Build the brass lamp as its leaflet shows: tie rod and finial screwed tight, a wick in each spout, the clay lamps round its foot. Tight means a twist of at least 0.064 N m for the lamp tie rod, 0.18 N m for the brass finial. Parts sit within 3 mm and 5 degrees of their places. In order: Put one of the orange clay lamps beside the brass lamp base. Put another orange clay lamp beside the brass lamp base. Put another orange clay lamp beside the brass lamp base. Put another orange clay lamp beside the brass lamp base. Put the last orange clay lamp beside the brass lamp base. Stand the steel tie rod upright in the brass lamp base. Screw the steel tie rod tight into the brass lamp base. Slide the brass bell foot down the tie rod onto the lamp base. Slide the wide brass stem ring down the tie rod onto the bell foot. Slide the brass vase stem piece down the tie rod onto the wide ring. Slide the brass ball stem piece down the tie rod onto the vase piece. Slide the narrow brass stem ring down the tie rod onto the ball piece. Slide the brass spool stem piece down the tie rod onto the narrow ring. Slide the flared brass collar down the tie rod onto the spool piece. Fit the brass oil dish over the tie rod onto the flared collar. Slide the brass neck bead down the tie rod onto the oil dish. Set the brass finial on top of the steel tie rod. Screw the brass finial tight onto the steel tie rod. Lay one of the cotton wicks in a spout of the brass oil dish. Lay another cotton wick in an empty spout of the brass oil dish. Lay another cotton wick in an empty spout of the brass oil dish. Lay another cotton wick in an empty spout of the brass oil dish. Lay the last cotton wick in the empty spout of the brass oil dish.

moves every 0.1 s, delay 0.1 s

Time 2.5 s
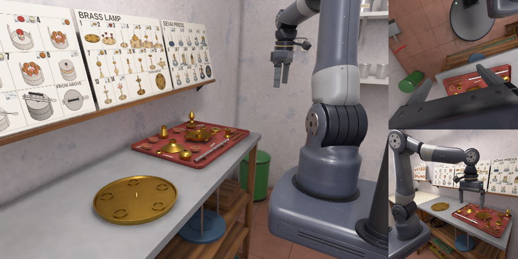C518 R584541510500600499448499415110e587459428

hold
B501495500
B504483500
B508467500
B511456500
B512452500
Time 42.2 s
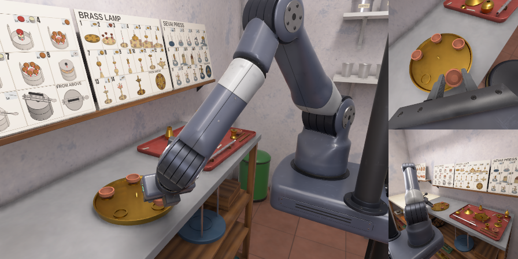C518 R478596401473570565592500539041e538489395

R496513511
R499510504
R501506500
hold
R501501500
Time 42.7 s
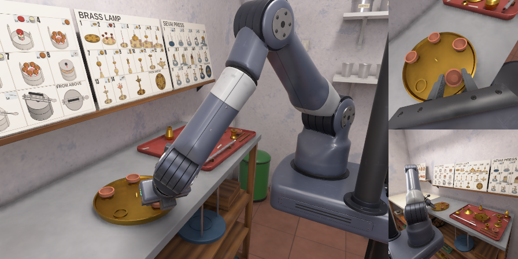C518 R476601405472570566592500539041e536492395

hold
R501499501500500500500
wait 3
R500500500500500500514
R500500500500500500513
hold
hold
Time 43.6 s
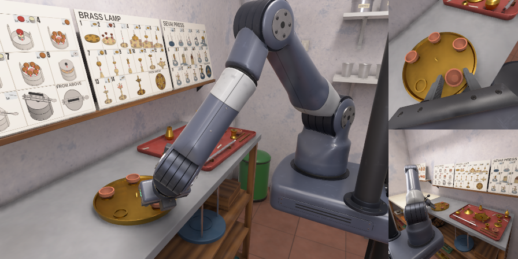C518 R476601405473570566592500539054e536492395

R501498501
R502493501499500500500
R503485503499501500500
R507474512499506500500
R513466524499513500504
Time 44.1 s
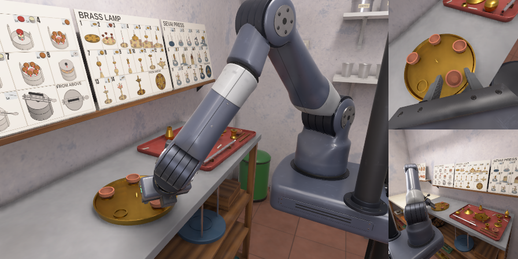C518 R477598405473571565592500538054e537489396

R521465538498520500500
R527470548498526499500
R530478553498529499500
R531484556497530500500
R531492556497531500500
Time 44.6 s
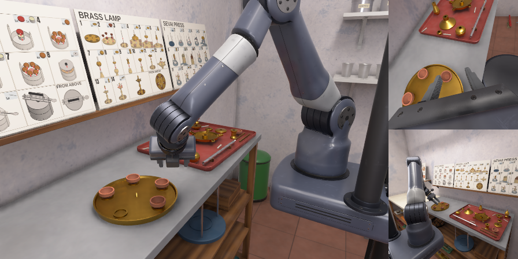C518 R490581429503574568600500495058e543476414

R531497556498532500500
R531502556498532501500
R531505554498531501500
R530506553498530501500
R531507554498531502500
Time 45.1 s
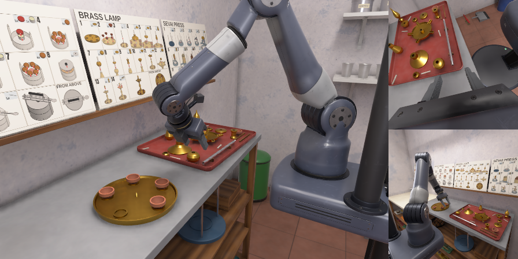C518 R504581455535577554584500445058e542474430

R530506553498531502500
R529506553499531502500
R527506552499530502500
R527506552499530503500
R527506552500530503500
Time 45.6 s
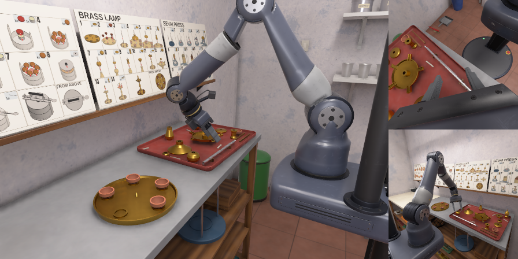C518 R520585484556580523538500408058e543475453

R526506551500530503500
R526506553500531503500
R525506551500530502500
R525506553501531502500
R525506553502530503500
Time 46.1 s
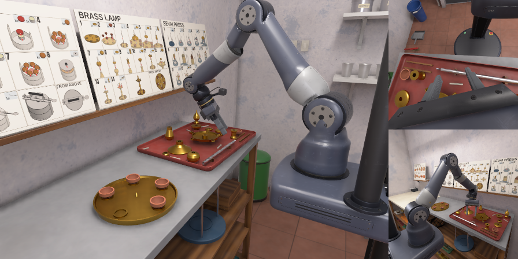C518 R536589516554583485474499403058e550484483

R524506552502530503500
R523506552501530502500
R523506552502530502500
R521505548502527502500
R516504537502521501500
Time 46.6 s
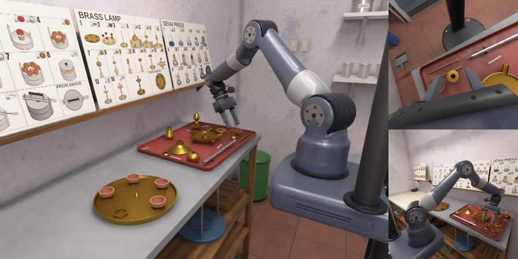C518 R547592542537585463430500429058e560495501

R510503523502513501500
R505501510501506501500
hold
R500499500
hold
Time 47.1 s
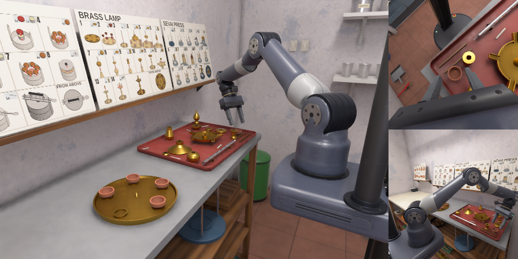C518 R552593554526587457415499447058e565503509

R500500499
R502504497
R503509495
R503514495
R502518496
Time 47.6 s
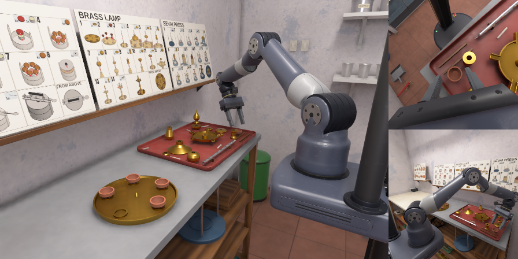C518 R552595553526587457415499447058e565503509

R501517498
R501513499
R501507499
hold
R500500499
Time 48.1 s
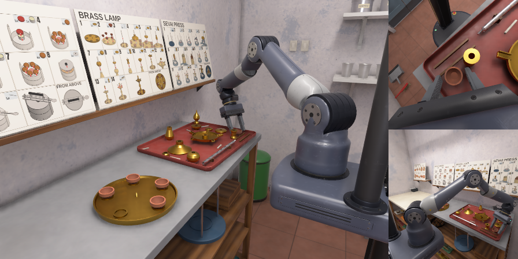C518 R553603552526587457415499447058e565507510

R500499499500501500479
hold
hold
hold
hold
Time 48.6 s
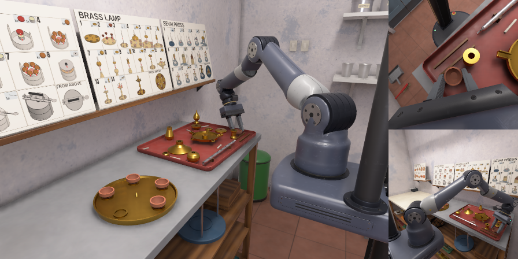C518 R553603552526587457415499448041e565507511

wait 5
R500499498
hold
hold
hold
R501492499
R502481497
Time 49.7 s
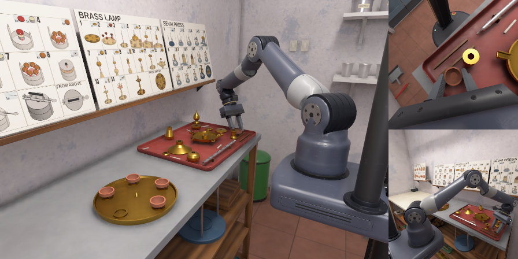C518 R553603552526587457415499448041e565506510

R503467493
R504456488500500499500
R506449481
R508447474
R509447471499501500500
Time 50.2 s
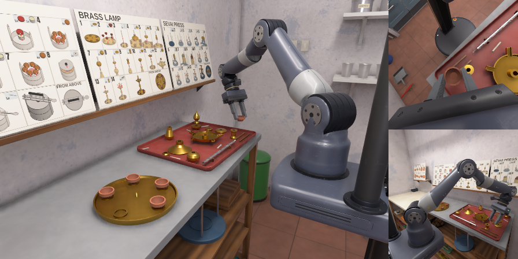C518 R555579544526587458415500448041e569488499

R509445470
R508447468498501499500
R504450465
R495458458499501499500
R485470453499502500500
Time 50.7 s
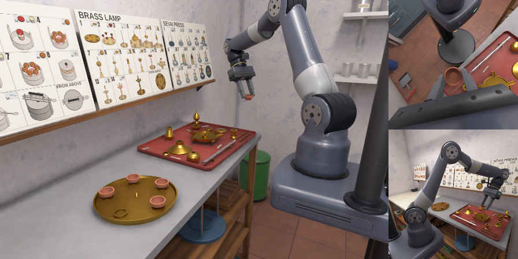C518 R557552525526586456414500449041e575470479

R475487451
R467502452499502500500
R463512453
R462516455
R460518455500502501500
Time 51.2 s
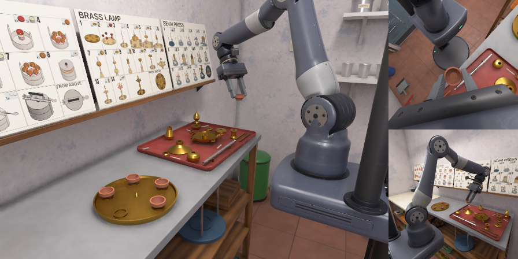C518 R540553500526585455413501451041e572465466

R461518456
R461519456500502501500
R461519456
R460518456499502501500
R460518455499502501500
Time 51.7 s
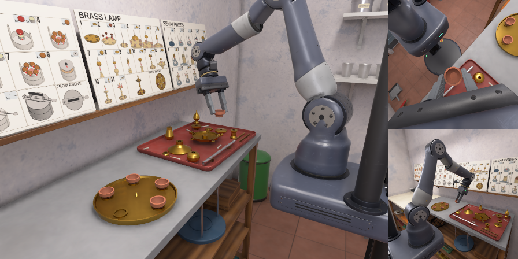C518 R521562478525586455412501453041e565466461

R461519456500502501500
R461519455500502501500
R461518456500502501500
R460518455500502501500
R461518457500502501500
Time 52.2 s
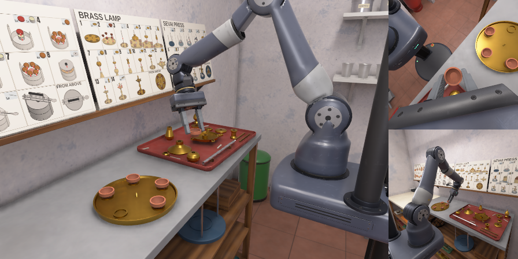C518 R499572454523586455410501455041e551470455

R461518457
R461518456499502501500
R461518456
R460519455500502501500
R460519455500502501500
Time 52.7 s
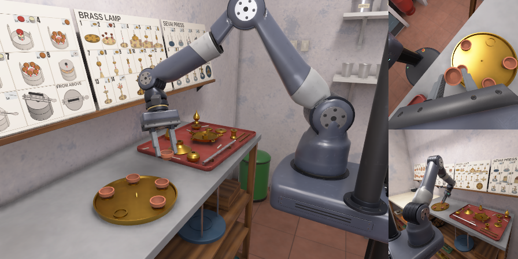C518 R478582430522586454409501458041e536480446

R461518456500502501500
R461518456500502501500
R463518457
R466516461499502501500
R476511472
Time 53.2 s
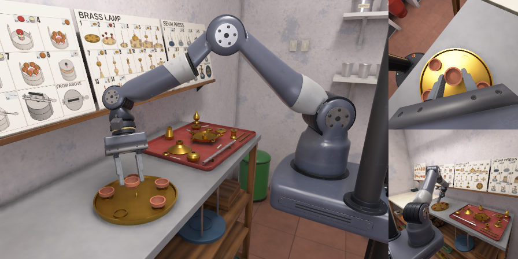C518 R458592406521587455408501460041e521496435

R485507482500501501500
R493504492
R498501498
hold
hold
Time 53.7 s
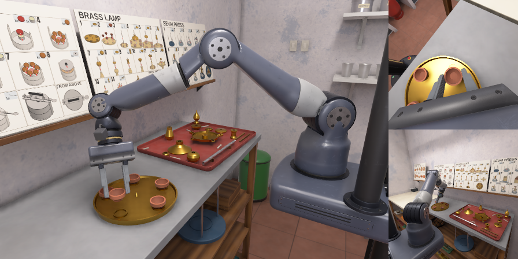C518 R452595400519587454408500461041e516504431

hold
hold
R501499501
hold
R502499501
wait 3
R503502496
R505505491
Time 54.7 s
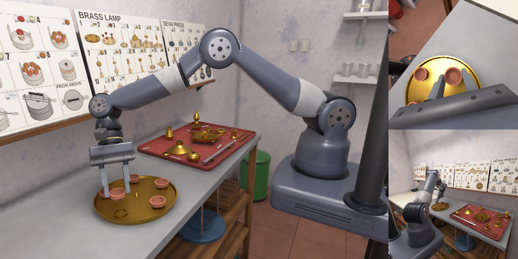C518 R452595400519587454408500461041e516504431

R506509489
R506512490
R504512493
R502509497
hold
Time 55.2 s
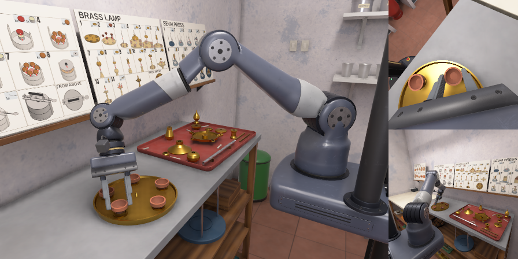C518 R454601395519587454408500461041e515505428

hold
R502499501
hold
R501499500500500500514
R501499500500500500513
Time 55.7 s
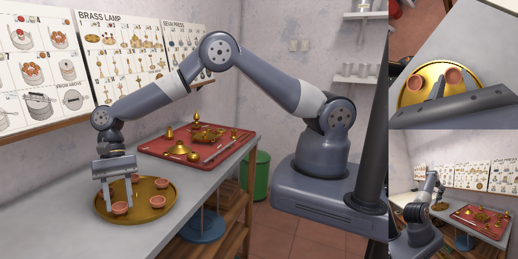C518 R454602395519587454408500461044e515505428

hold
hold
R501498501
R502491501
R503483503500501500500
R510474512499503500500
